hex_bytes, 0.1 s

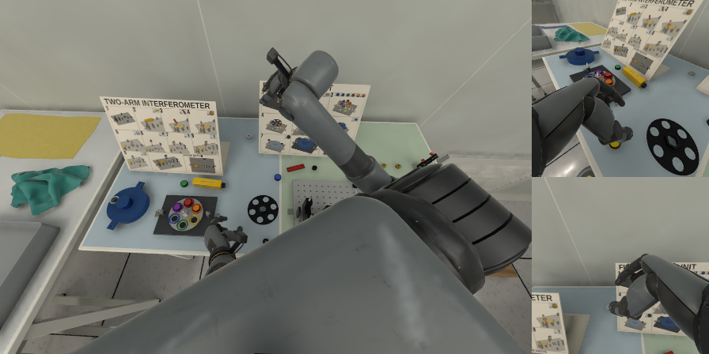R 0 353 496, -62 77 18, 29 1 96, 19, tips 17 22 123, 26 71 125, 6 44 75, -13 40 66. L -115 587 150, 32 78 53, 90 -8 -42, 27, tips 17 -16 123, 26 -76 125, 6 -44 75, -13 -40 67. Base. Head -28 60. Camera 673, 0 87 49, 100 0 0

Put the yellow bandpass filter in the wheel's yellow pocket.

800800800800800800CC88008008008008008008008008008008008007848448158167F77DAB7E800800800800800800800800800800800800800800800800800
